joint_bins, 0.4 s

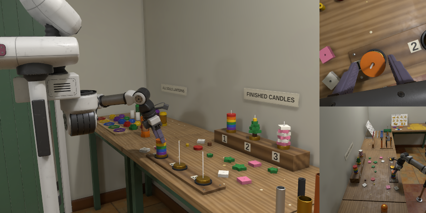R joints -97 89 80 137 97 81 -41, 606 159 102, 37 0 -93, 1 -100 0, 60. Torso joints 578. Base. Camera 161 -1128 483, 32 93 -17, 94 -33 -3

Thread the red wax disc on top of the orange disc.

131 133 119 123 118 131 130 159 128 128 128 128
